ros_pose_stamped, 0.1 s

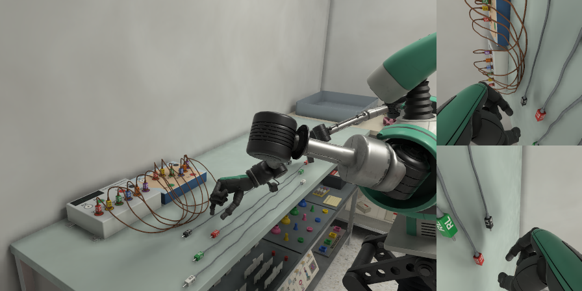R 502 -403 870, -1 -79 -62, 100 -1 0, 11, tips 15 28 124, 15 66 125, 6 43 74, -10 41 66, -21 39 59. L 506 274 871, -1 79 -61, -100 -1 0, 11, tips 15 -28 124, 15 -65 125, 6 -44 75, -10 -40 66, -22 -39 59. Base. Camera -23 1041 1419, 54 -77 -34, -82 -58 2
right_pose: {position: {x: 0.5020, y: -0.4026, z: 0.8699}, orientation: {x: 0.637, y: 0.634, z: -0.313, w: 0.308}}
right_gripper: {position: 0.0112}
right_thumb: {thumb_x: 0.0152, thumb_y: 0.0284, thumb_z: 0.1242}
right_index: {index_x: 0.0150, index_y: 0.0658, index_z: 0.1254}
right_middle: {middle_x: 0.0059, middle_y: 0.0433, middle_z: 0.0739}
right_ring: {ring_x: -0.0101, ring_y: 0.0405, ring_z: 0.0659}
right_little: {little_x: -0.0214, little_y: 0.0390, little_z: 0.0595}
left_pose: {position: {x: 0.5055, y: 0.2743, z: 0.8712}, orientation: {x: -0.639, y: 0.630, z: 0.312, w: 0.311}}
left_gripper: {position: 0.0115}
left_thumb: {thumb_x: 0.0151, thumb_y: -0.0281, thumb_z: 0.1241}
left_index: {index_x: 0.0152, index_y: -0.0653, index_z: 0.1253}
left_middle: {middle_x: 0.0061, middle_y: -0.0438, middle_z: 0.0745}
left_ring: {ring_x: -0.0099, ring_y: -0.0402, ring_z: 0.0661}
left_little: {little_x: -0.0215, little_y: -0.0394, little_z: 0.0593}
base: {forward: 0.0000, left: 0.0000, turn_left: 0.000}

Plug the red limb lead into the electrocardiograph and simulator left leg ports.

right_pose: {position: {x: 0.5014, y: -0.4021, z: 0.8431}, orientation: {x: 0.630, y: 0.624, z: -0.326, w: 0.327}}
right_gripper: {position: 0.0110}
right_thumb: {thumb_x: 0.0152, thumb_y: 0.0277, thumb_z: 0.1242}
right_index: {index_x: 0.0141, index_y: 0.0662, index_z: 0.1251}
right_middle: {middle_x: 0.0057, middle_y: 0.0435, middle_z: 0.0740}
right_ring: {ring_x: -0.0101, ring_y: 0.0405, ring_z: 0.0655}
right_little: {little_x: -0.0205, little_y: 0.0392, little_z: 0.0593}
left_pose: {position: {x: 0.5060, y: 0.2747, z: 0.8423}, orientation: {x: -0.631, y: 0.625, z: 0.322, w: 0.329}}
left_gripper: {position: 0.0118}
left_thumb: {thumb_x: 0.0153, thumb_y: -0.0276, thumb_z: 0.1244}
left_index: {index_x: 0.0152, index_y: -0.0655, index_z: 0.1253}
left_middle: {middle_x: 0.0059, middle_y: -0.0435, middle_z: 0.0749}
left_ring: {ring_x: -0.0099, ring_y: -0.0403, ring_z: 0.0664}
left_little: {little_x: -0.0213, little_y: -0.0394, little_z: 0.0593}
base: {forward: -0.0001, left: -0.0001, turn_left: 0.000}
